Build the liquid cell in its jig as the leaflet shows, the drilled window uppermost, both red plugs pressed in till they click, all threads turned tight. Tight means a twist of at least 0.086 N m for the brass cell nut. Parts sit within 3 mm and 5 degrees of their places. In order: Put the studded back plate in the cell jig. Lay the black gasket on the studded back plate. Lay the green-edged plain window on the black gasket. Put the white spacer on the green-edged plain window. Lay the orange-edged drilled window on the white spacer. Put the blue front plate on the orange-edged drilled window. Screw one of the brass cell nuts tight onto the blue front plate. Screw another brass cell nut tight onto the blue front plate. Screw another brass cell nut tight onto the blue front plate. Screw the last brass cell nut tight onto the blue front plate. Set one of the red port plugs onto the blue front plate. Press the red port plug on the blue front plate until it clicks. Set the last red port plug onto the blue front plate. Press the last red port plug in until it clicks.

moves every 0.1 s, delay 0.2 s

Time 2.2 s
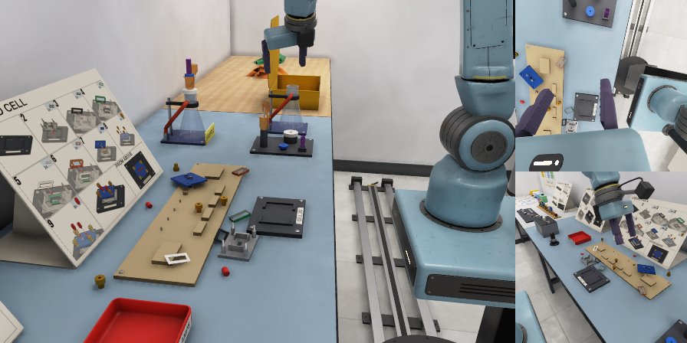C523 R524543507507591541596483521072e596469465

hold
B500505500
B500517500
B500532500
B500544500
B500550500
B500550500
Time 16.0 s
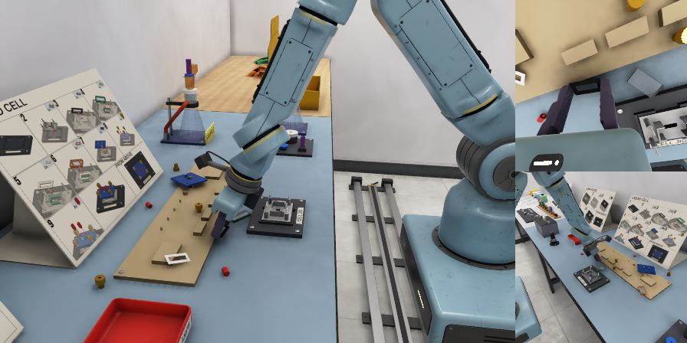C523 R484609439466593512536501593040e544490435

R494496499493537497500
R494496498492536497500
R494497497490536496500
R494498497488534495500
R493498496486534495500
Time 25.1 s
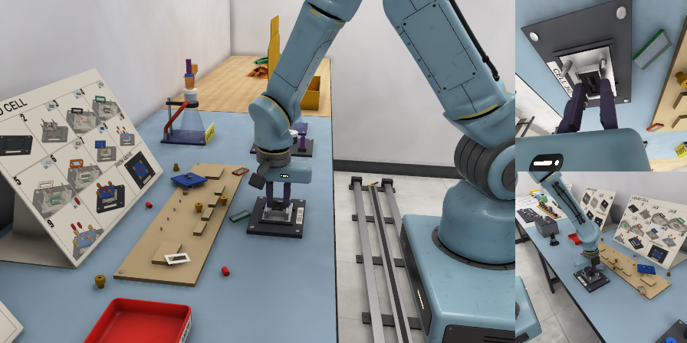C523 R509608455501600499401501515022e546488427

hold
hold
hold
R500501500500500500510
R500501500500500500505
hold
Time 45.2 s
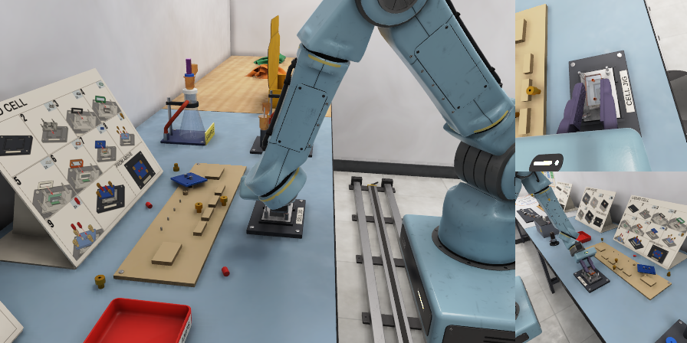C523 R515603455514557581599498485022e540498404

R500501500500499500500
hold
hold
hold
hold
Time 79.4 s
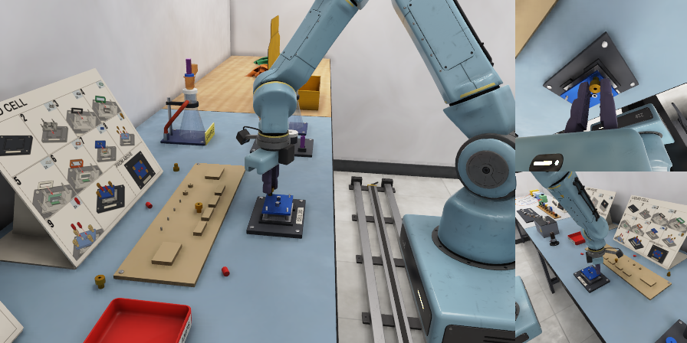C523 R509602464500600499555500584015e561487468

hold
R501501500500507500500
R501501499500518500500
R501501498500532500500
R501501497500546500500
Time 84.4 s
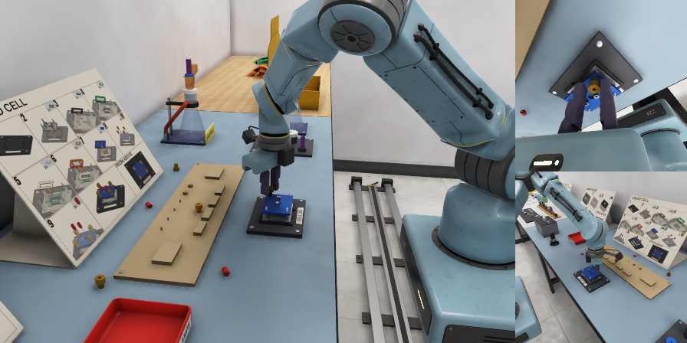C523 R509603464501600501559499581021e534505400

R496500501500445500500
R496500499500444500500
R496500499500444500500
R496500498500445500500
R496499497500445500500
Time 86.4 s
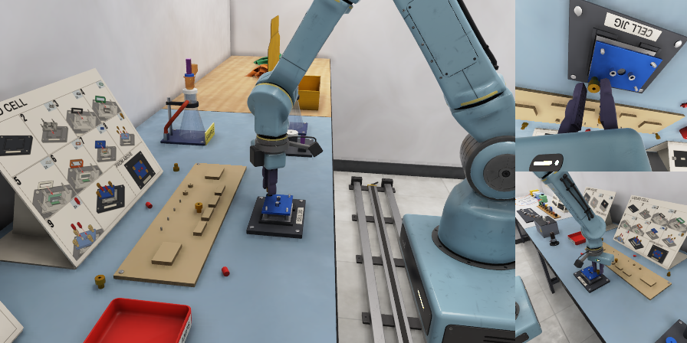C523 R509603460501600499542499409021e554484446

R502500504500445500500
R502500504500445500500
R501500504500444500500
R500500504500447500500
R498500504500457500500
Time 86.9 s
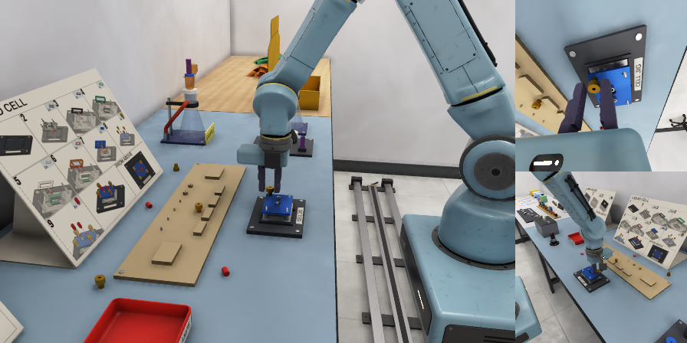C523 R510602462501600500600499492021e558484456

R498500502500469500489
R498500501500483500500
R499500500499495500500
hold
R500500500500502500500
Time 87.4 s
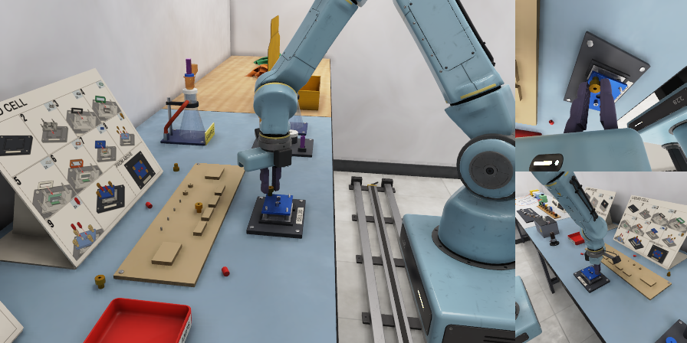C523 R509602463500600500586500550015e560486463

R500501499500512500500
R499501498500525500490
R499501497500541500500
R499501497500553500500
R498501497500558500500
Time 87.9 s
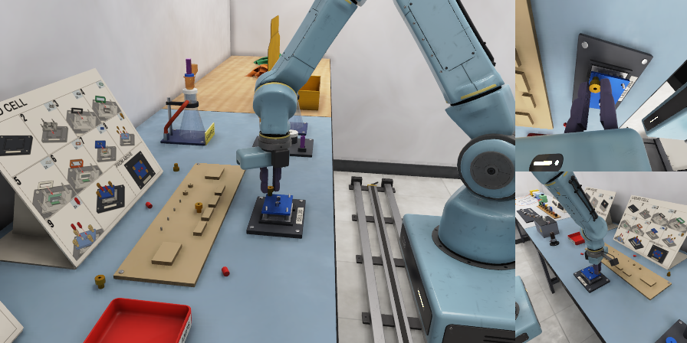C523 R510602463501600499594500533015e559486462

R498501497500558500500
R497501498501558500500e491499477
R497501499501558500500
R496501499500560500500
R496501500500560500500
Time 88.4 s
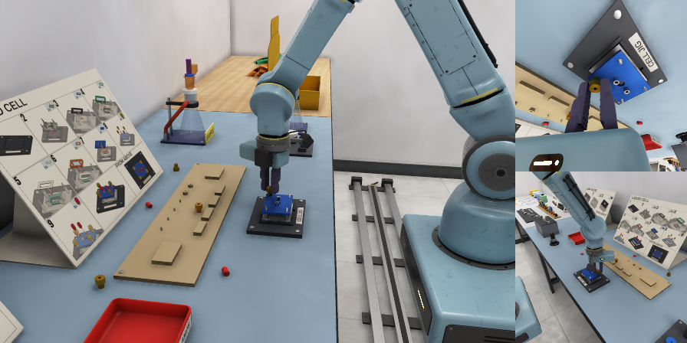C523 R509602461501600499570498428015e556484452

R496501501500559500500
R497501501500559500500
R497501502500559500500
R498501502500560499500
R498501503500560499500
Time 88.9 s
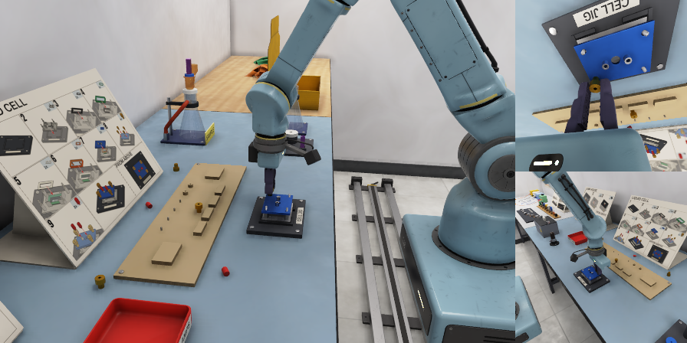C523 R507603461501600499468499405015e552485442

R499501503500559500500
R500501503500559500500e490506478
R500501503500559500500
R501501503500558500500
R501501503500558500500
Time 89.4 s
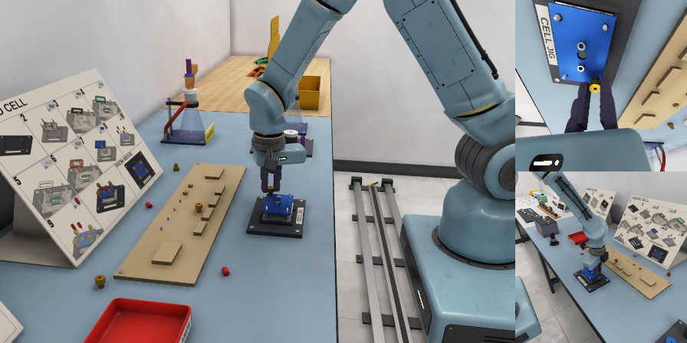C523 R506603462501600499401500487015e548487431

R502501502500559500500
R503501502500559500500
R503501501500559500500
R503501501500558500500
R503501500500558501500
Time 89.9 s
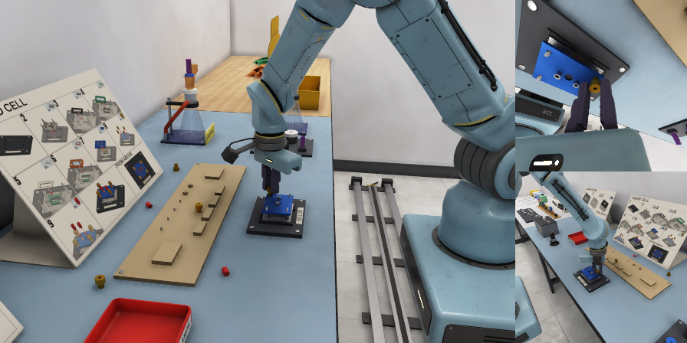C523 R507603464501600500435500576015e543492419

R503501499500558501500
R503501499500559500500
R503501498500557500500
R502501497500546500500
R501501497500533500500
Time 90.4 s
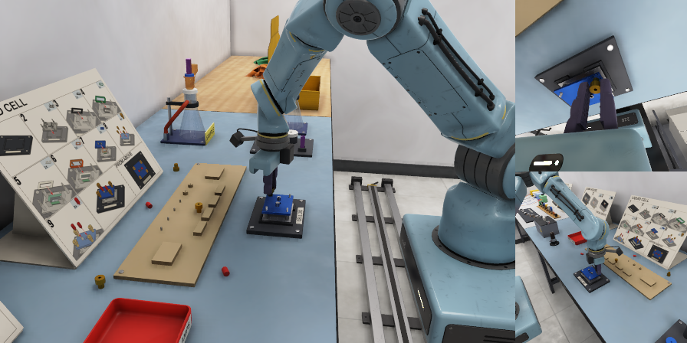C523 R509603464501600501547499588015e537501405

R500501498500518500500
R499501498500506500500
hold
hold
R500501498499509500500
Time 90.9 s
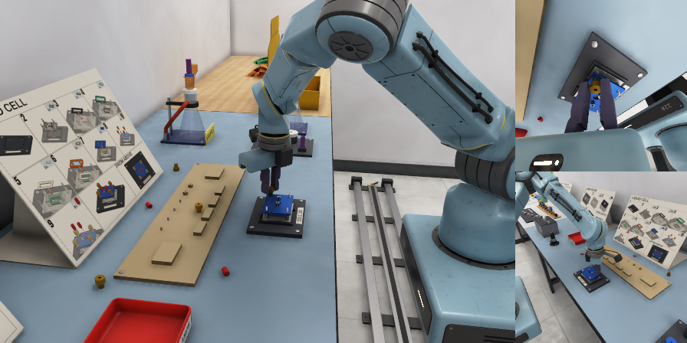C523 R509603464501600501579498561015e533508398

R500501497499517500500
R499501497500513500500
R499501498
hold
R499501499499500500500
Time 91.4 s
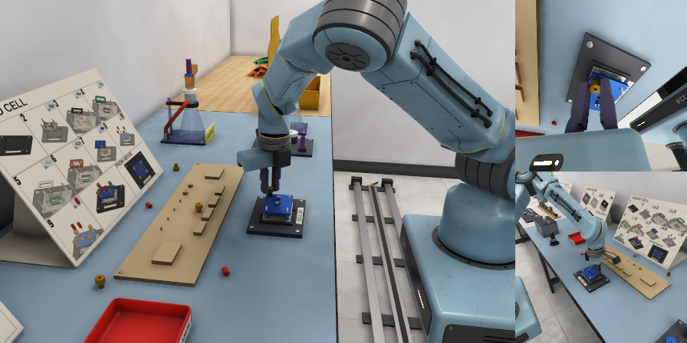C523 R510603464501600501588498547015e532510395

hold
hold
R499501499500499500510
R499501499500499500506
hold
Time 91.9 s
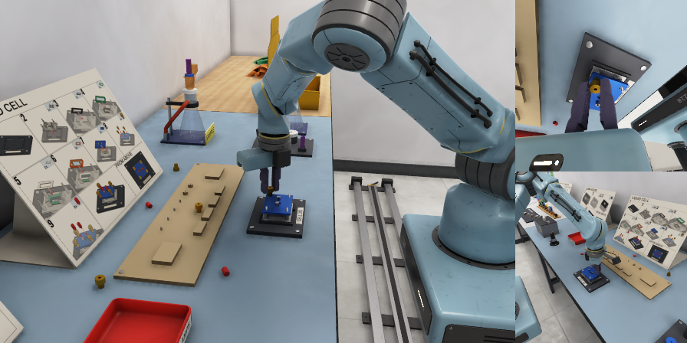C523 R510603464501600501589498546015e532510396

hold
R499500499
R500495500
R501490500500497500504
R494487499500486500500
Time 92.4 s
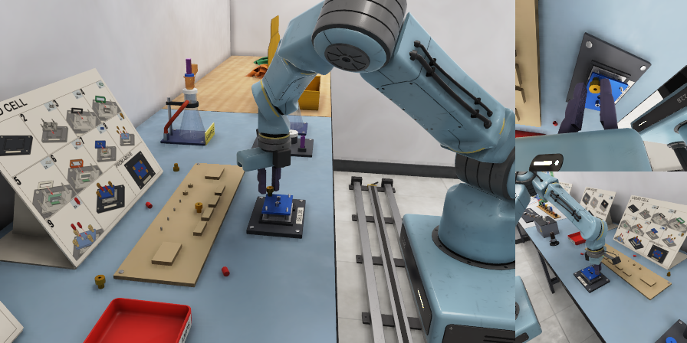C523 R510603464501600501589498546021e532510395

R487488498500472500500
R481492497500461500500
R478496496500454500500
R476499496500451500500
R475500496500450500500
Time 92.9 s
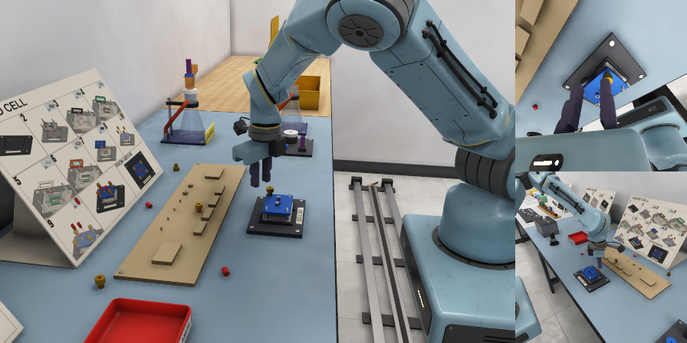C523 R503597462501600501559499581025e536504399

R475501496500450500500
R476502495500451500500
R476502495500451500500
R476503496500451500500
R475504496500451500500
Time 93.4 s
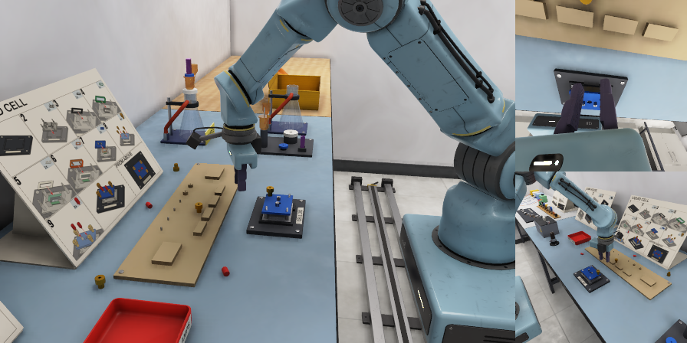C523 R490598460500600501469499595025e537499410

R475504496500451500500
R475505495500451500500
R476506495500452500500
R476508495500451500500
R477509496500453500500
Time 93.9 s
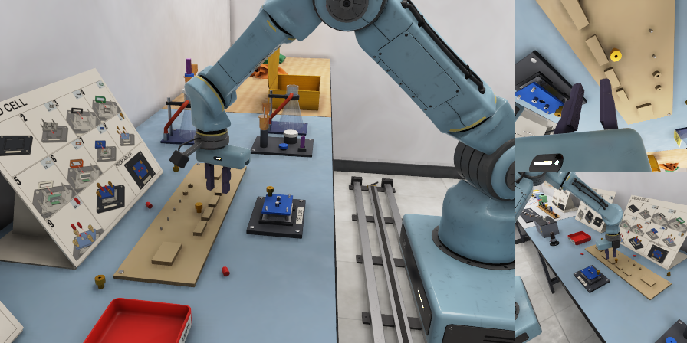C523 R478600457500600500408500540025e534500420

R484511498500468500500
R492512499500484500500
R497509499500493500500
R499504499
R500501499500499500500
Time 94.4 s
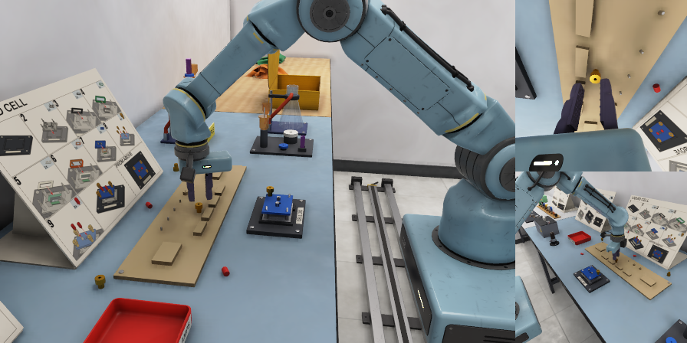C523 R468605456501600499404500474025e529505428

R500501500
hold
R500500500
R500501500
R500505500
R501510500
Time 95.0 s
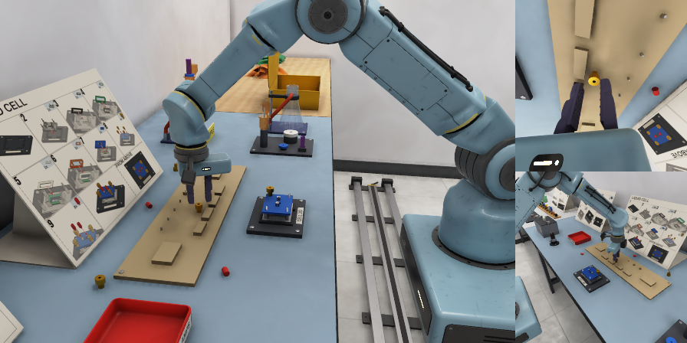C523 R468607455501600499404500471025e528506428

R501509500
R501505500
hold
hold
R500500501500501500485
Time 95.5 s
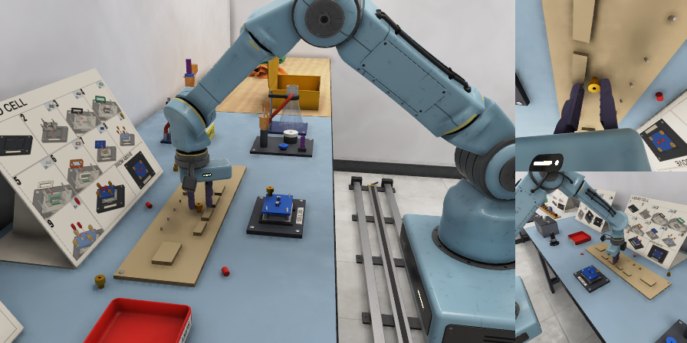C523 R468610455501600499404500471025e527507429

hold
R500500500500500500500
hold
hold
hold
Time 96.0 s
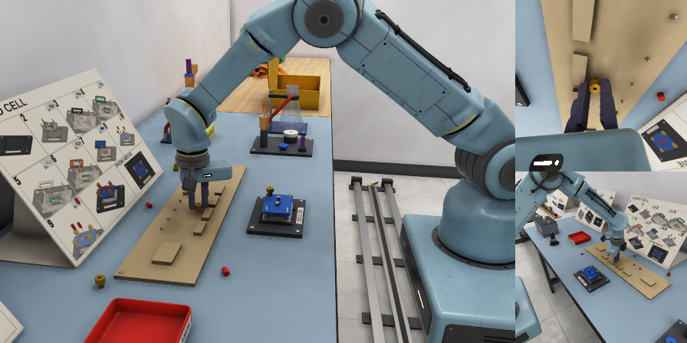C523 R468610456501600499404500472015e527507429

hold
R500500500500500500490
hold
hold
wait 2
R505491499500492500500
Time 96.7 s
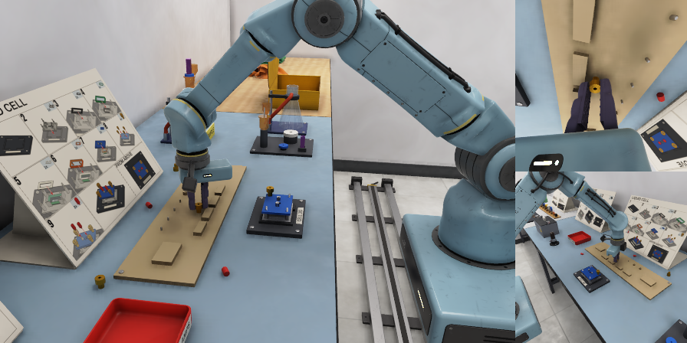C523 R468610455501600499404500472015e527507429

R511483498500481500500
R519483497500466500500
R525488495500452500500
R528490494500446500500
R529490494500445500500
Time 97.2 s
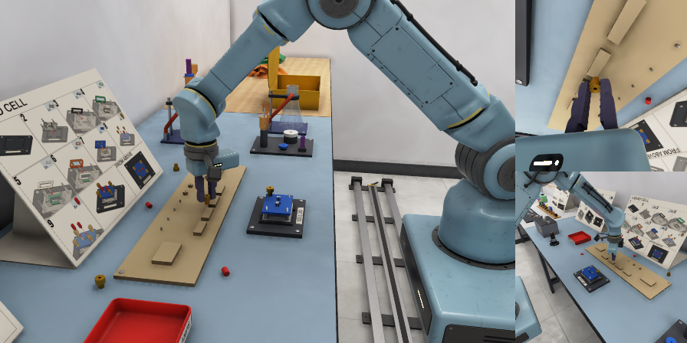C523 R473605455501600499416500445014e532501431

R530491494500444500500
R530492494500445500500
R529493494500445499500
R530494493500445499500
R530494493500445500500
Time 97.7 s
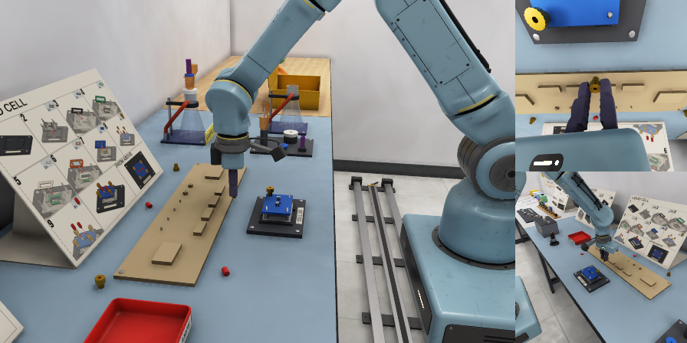C523 R489600452501600499504499400014e545489440

R530495494500445500500
R530496494500445500500
R530497494500445500500
R529498494499445500500
R528500494499447500500
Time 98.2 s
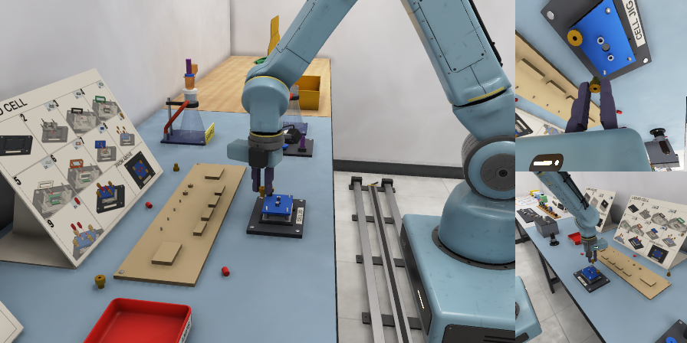C523 R507596448501600500593499463014e558482447

R520505496500461500500
R511509498500477500500
R505509499500489499500
R503505500500495500500
R501502500500498500500
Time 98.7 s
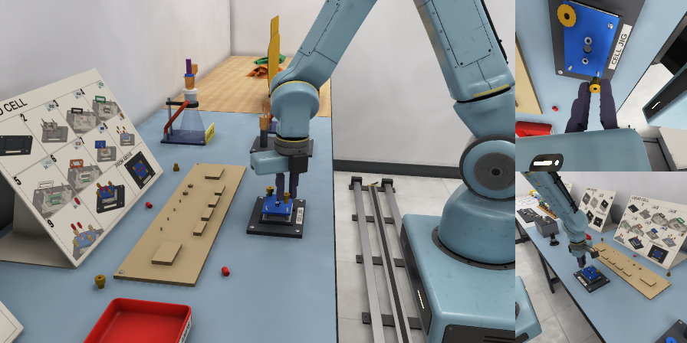C523 R517598446501600499594499533014e565479451

R500500500
hold
hold
R500502500499493500500
R499504500499483500500
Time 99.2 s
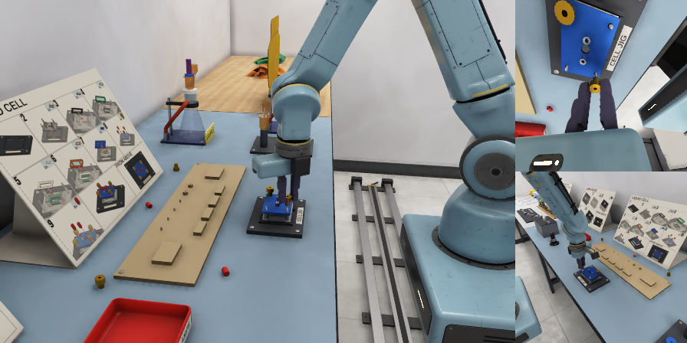C523 R518599445501600500593499536014e564480451

R499505502500468499500
R498504503500456500500
R498503503500451500500
R498502502500455500500
R499502500500479500500
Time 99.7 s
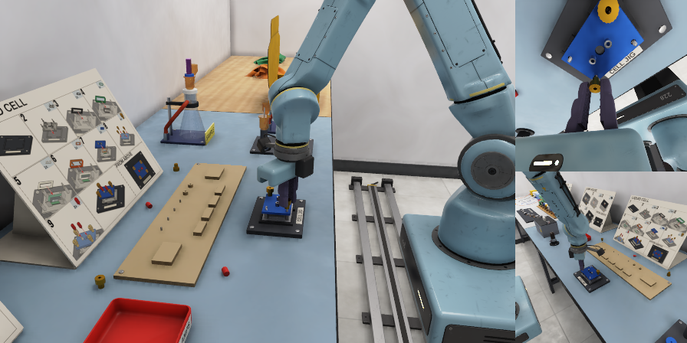C523 R517601446501600499561500579014e563482456

R501502500500507500500
R502502498500532500500
R502501498500549500500
R502501497500556500500
R501501496500558500500
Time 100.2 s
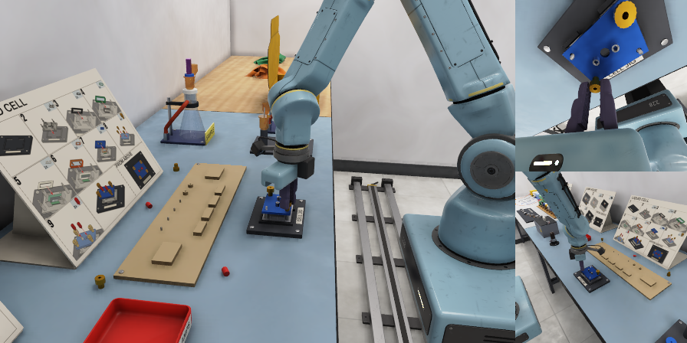C523 R517602446501600499563500578015e562483458

R500501496500557500500e497497478
R500501496500557500500e497497478
R499501496500558500500
R498501497500557500500
R498501497500557500500
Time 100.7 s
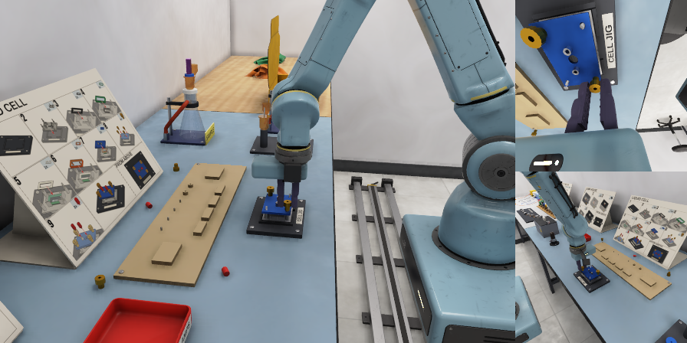C523 R518602444501600499598499481014e561481448

R497501498500557499500
R497501498500558499500
R496501499500557500500
R496501500500557500500
R496501501500557499500
